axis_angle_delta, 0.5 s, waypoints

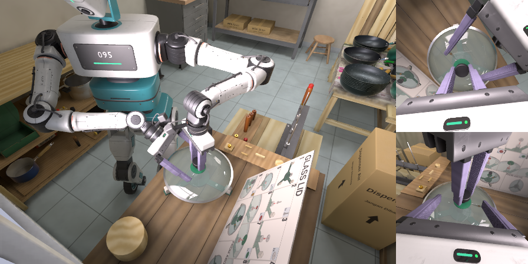R 365 319 81, 27 79 -55, 95 -33 0, 128. L 371 330 98, 0 0 -100, -85 -53 -1, 40. Base. Camera 834 355 716, -70 -4 -71, -5 100 0

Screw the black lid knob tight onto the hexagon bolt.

right position: 0.1 -0.2 -1.0; rotation: -0.95 0.26 -0.20 1.5
left position: -0.2 0.1 -0.1; rotation: -0.01 0.01 -1.00 64.1; gripper: 3.4
base: 0.0 0.0 0.0
